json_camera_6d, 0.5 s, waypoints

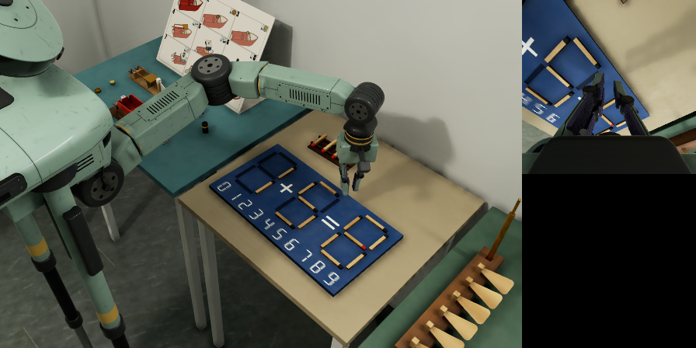R 219 25 1278, 0 71 70, 100 -5 5, 15. Base. Camera 991, 0 -71 -71
{"arm": {"position": [0.219, 0.025, 1.278], "rotation": [-0.071, -0.699, 0.712, 0.997, -0.047, 0.053], "gripper": 0.015}, "base": [0.000, 0.000, 0.000]}

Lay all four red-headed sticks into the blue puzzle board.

{"arm": {"position": [0.217, -0.073, 1.382], "rotation": [0.571, -0.578, 0.584, 0.821, 0.402, -0.405], "gripper": 0.015}, "base": [0.000, 0.000, 0.000]}
